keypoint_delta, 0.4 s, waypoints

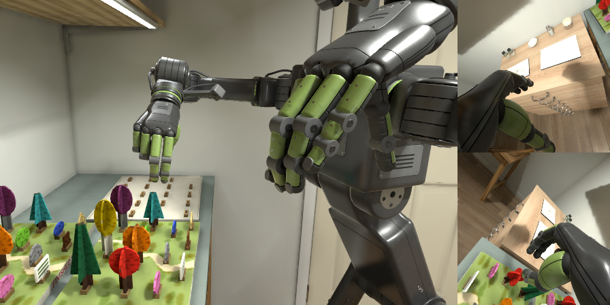R -122 189 595, -10 99 -14, 3 -14 -99, 26, tips 15 26 124, 24 67 125, 7 68 125, -10 40 66, -21 39 59. L 97 78 282, 0 100 0, 93 0 37, 96, tips 15 12 123, 21 -106 124, 4 -106 125, -13 -107 122, -28 -104 102. Base. Camera 1282, 1 24 97, 100 -2 0

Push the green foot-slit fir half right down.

R503499500501500500501500500t500500500i500500501m500501500r500500500l500500500 L500500500499500500500500500 B500500500
